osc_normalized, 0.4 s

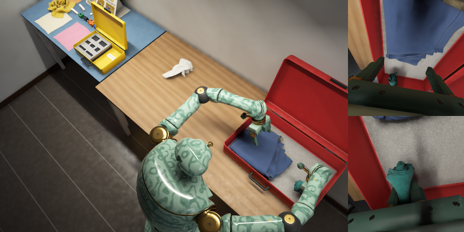R 639 -300 92, -10 -3 -99, 96 26 -11, 18. L 592 10 212, 9 -37 -93, 97 25 0, 99. Base. Camera -18 -389 1533, 17 49 -86, 88 -47 -9

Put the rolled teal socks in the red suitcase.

[-0.053, -0.038, -0.114, -0.020, 0.075, 0.005, 0.81, 0.000, 0.000, 0.000, 0.000, 0.000, 0.000, -0.79, 0.000, 0.000, 0.000]
